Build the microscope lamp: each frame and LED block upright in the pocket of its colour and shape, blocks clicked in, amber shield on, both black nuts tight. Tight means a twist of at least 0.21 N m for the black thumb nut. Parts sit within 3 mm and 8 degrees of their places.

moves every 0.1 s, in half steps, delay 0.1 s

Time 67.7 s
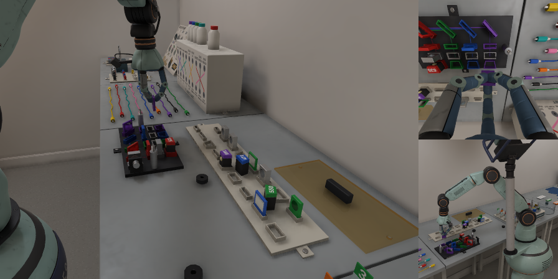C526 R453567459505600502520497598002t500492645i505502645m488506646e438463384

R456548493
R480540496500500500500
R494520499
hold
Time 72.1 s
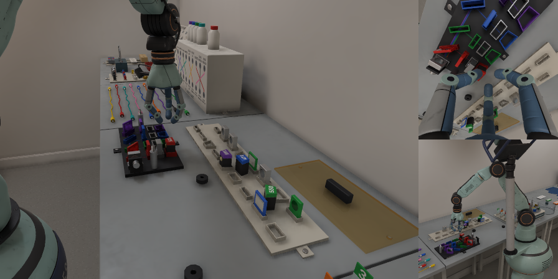C526 R473572430503600499590498543027t500479647i518511646m482511647e445455369

R574500426500562500500
R573500428500562500500
R573500428500564500500
R573500428500564500500
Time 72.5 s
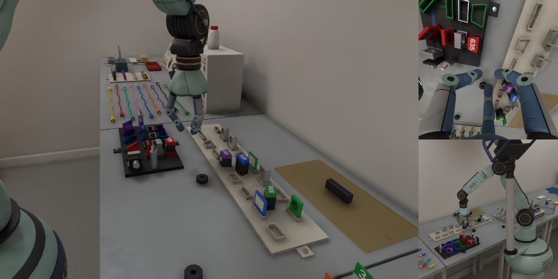C526 R488572416501600498600499502027t500479647i518511646m482511647e451453361

R573500428498562499500
R574500426498562499500
R571502427500562500500
R571502427501564498500
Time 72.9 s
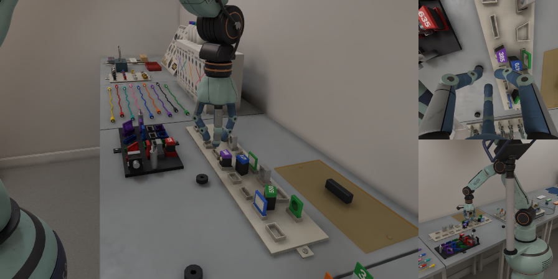C526 R506572399499600498586500450027t500479647i518511646m482511647e457454355

R574500426499564497500
R574498426498562499500
R574500426500564500500
R573502428501562498500
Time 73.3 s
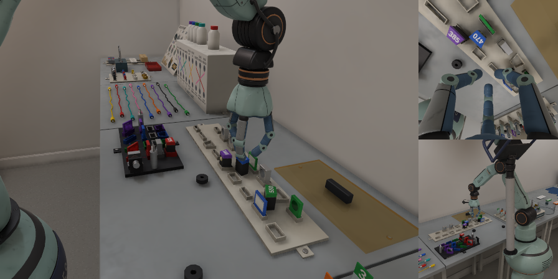C526 R523572383499600499553500415027t500479647i518511646m482511647e464456350

R573502428499562497500
R569506430499562497500
R561522437499558497500
R548536453498550499500
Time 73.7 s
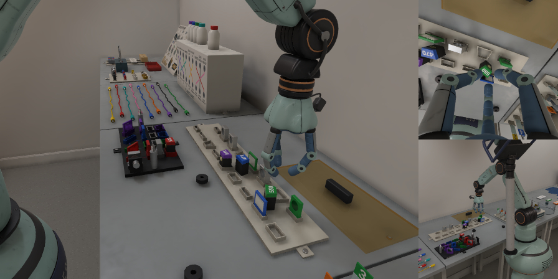C526 R539573367499600500507500400027t500479647i518511646m482511647e472460345

R528532474498534499500
R509520491499516497500
hold
R497502501500500500500
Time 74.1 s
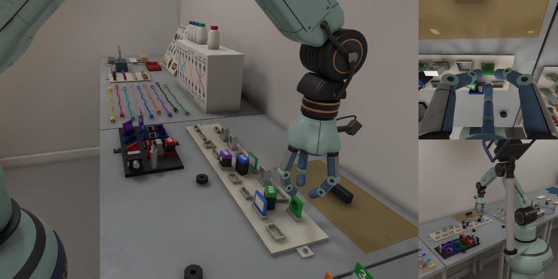C526 R546579361500600500481500402027t500479647i518511646m482511647e478465343

R500500500500500500500
hold
hold
hold
